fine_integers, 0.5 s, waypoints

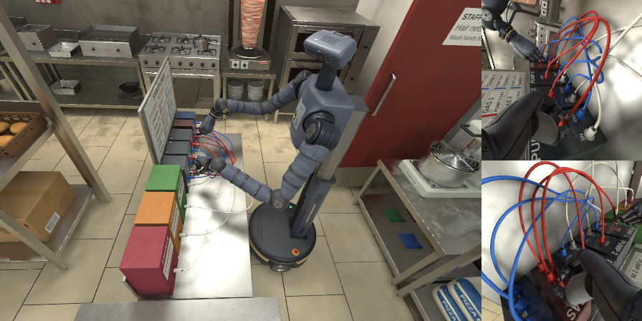R 638 -208 135, 72 -30 -63, -8 86 -50, 3, tips 15 34 124, 16 60 125, 6 45 63, -10 43 55, -22 42 50. L 601 133 121, 66 9 -75, -13 99 0, 3, tips 15 -34 124, 16 -60 125, 6 -45 62, -10 -43 55, -22 -42 51. Base. Camera 366 924 1002, 1 -72 -70, -100 -7 6
63836,-20841,13529,-3490,22898,-5792,310,1499,3445,12382,1564,5998,12471,644,4512,6279,-990,4344,5525,-2186,4168,5040,60108,13286,12056,-1560,24112,637,327,1519,-3435,12394,1565,-5987,12475,603,-4537,6214,-992,-4348,5533,-2208,-4230,5052,0,0,0

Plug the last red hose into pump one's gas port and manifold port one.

64810,-20655,13208,-3491,22891,-5809,0,1518,4642,11989,1747,4752,12075,639,4512,6292,-1001,4366,5485,-2130,4121,5092,61390,13294,11616,-1616,24677,551,0,1641,-4740,11986,1758,-4775,12100,596,-4544,6215,-1007,-4328,5541,-2172,-4235,5069,5,0,3
